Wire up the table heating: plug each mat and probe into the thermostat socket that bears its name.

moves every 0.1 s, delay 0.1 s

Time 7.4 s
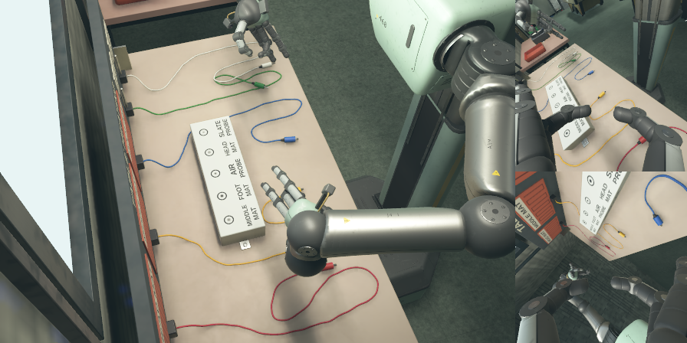C555 R495739502516554417568555549028t500475629i523602629m500521630r477602629e530695623 L526747401515555582584537460028t500525629i523400632m500479631r477400632e588685351

R511515493511510467500m500499500 L505519507491520504500m500501500e463478517
R511516493513509469500t500502501m500502501 L505520507490519504500t500498501m500498501e468477517
R511517493515509470500 L504520507489518503500t500498500e469479518
R511518492517510471500 L504520507488517503500e470485519
R511519492519510472500 L504521507486517502500e472490518
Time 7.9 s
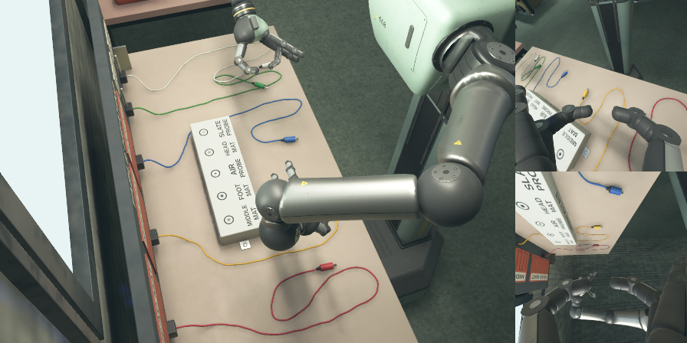C555 R501747498535556425592495539025t500477629i523602630m500520630r477602630e521711614 L529758404537569562561532428025t500523629i523397629m500481630r477397629e571673359

R511519493520510473500e477510476 L504522506485515502500m500499500e474495518
R510519493522511475500e476499478 L503520505486513502500
R509520493524511477500e475493478 L503518504487511501500
R510521492525512479500e475493476 L502513503491507501500
R510521492527512480500e475491474 L502507502495504501500
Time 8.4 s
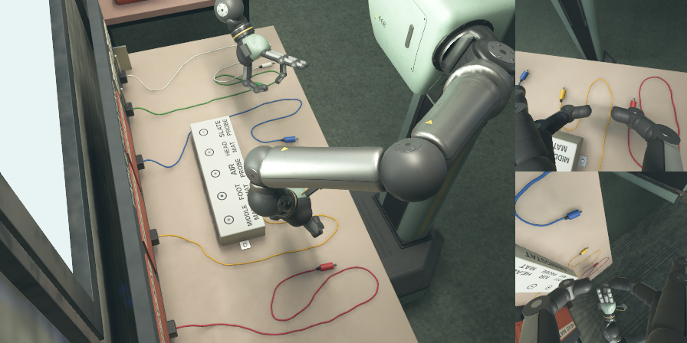C555 R506759494551561440580441508025t500478629i523601630m500520631r477601630e509714602 L530769406548582532538513408025t500522629i523397629m500479631r477397629e558669367

R510522493528513482500e475489473
R509523493529514485500e476488471
R509523494530515487500e477487470 L501499500
R508523494531516489500e478487467
R507523495531517491500e479487465
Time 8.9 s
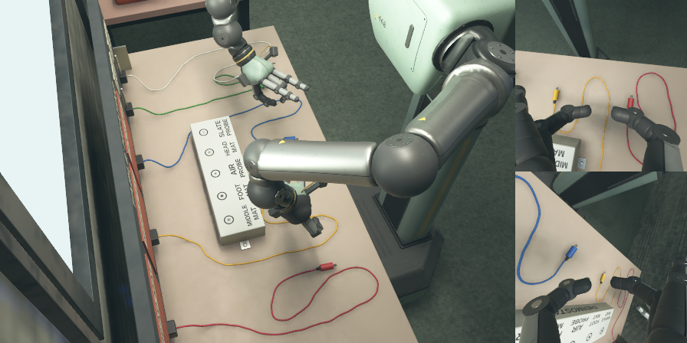C555 R511771491559570461554429454025t500478629i523601630m500520631r477601630e497708588 L530771406548584526535509407025t500522629i523397629m500479631r477397629e557669368

R507523495530517494500e482489465
R507524495530518496500e485491465
R507524495530519498500e485491461
R505522496528518500500e488491462
R504520497525517501500e491492465
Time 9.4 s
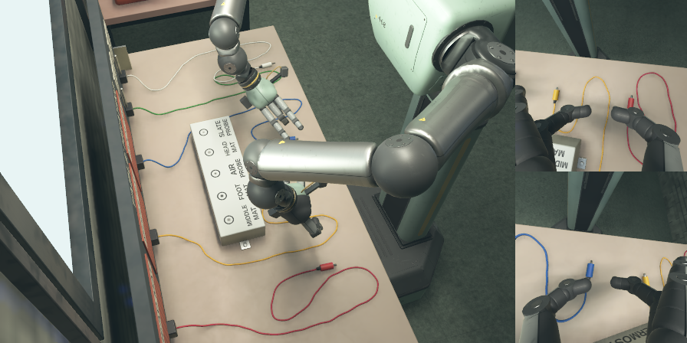C555 R514785489558580484524465409025t500478629i523601630m500520631r477601630e488703569 L530771406548584526535509407025t500522629i523397629m500479631r477397629e557670368

R504513498517512501500
R503506500509506501500
R501502501
hold
R501499501500500500500
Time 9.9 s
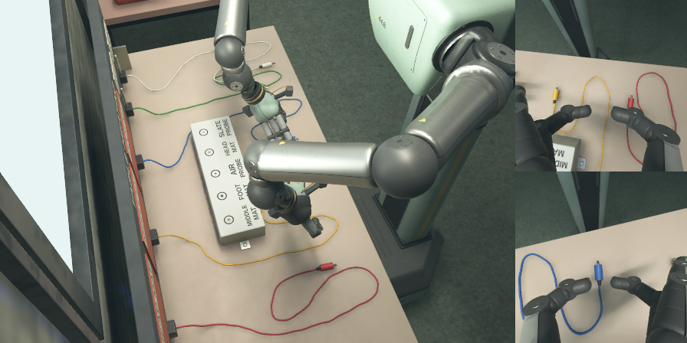C555 R515791488555583496506491401025t500478629i523601630m500520631r477601630e485701558 L530771406548584526535509407025t500522629i523397629m500479631r477397629e557670368

hold
hold
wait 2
R501499501 L502499501
hold
hold
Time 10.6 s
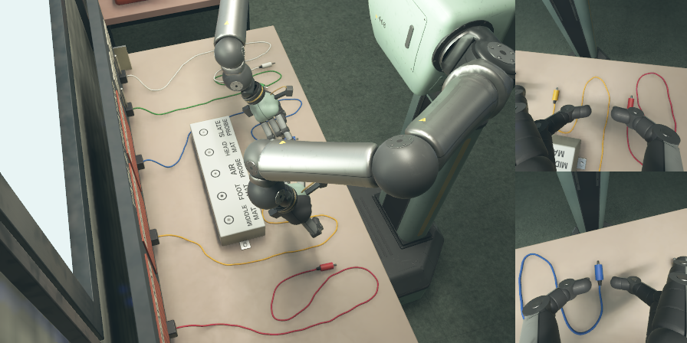C555 R515791488555583496506491401025t500478629i523601630m500520631r477601630e485701558 L530771406548583526535509407025t500522629i523397629m500479631r477397629e557670368

hold
R501502501 L501499501
R501506501
R502516501500499500500
R501525500500498501500
R501529500500498501500
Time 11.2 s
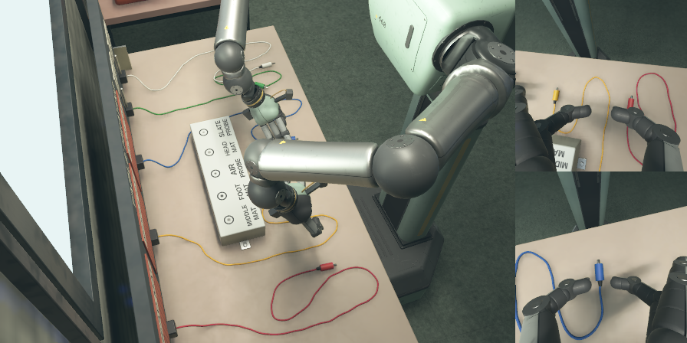C555 R515796488555583497507492401025t500478629i523601630m500520631r477601630e486703557 L531771406548584526535509407025t500522629i523397629m500479631r477397629e557670368

R501526500
R501519501500499500500
R501513501
R501507501
R501504501
